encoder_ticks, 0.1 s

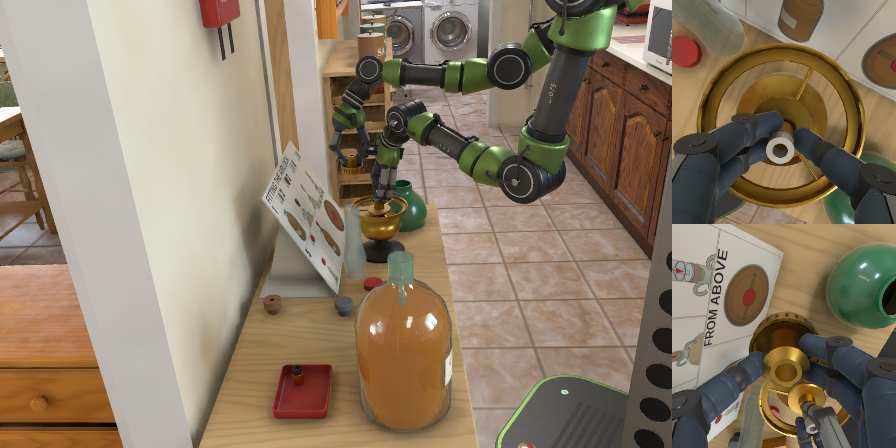R joints -24 48 47 24 -62 141, 710 108 232, 0 0 -100, -53 -85 0, 23, tips 0 -21 145, 12 20 146, -12 20 146. L joints -10 7 100 5 -65 151, 587 157 166, 14 21 -97, 83 -55 0, 9, tips 0 14 145, 12 -9 146, -12 -14 147. Torso joints 687. Base. Camera -274 1306 777, 60 -68 -43, -77 -63 -7
1771,2591,2585,2322,1342,3655,23,0,-21,145,12,20,146,-12,20,146,1936,2125,3186,2109,1308,3761,9,0,14,145,12,-9,146,-12,-14,147,687,0,0,2048

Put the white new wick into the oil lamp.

1771,2591,2586,2322,1342,3655,8,0,-6,140,12,7,142,-12,6,141,1935,2123,3176,2109,1321,3760,0,0,6,141,12,-4,144,-12,-4,143,687,0,0,2048
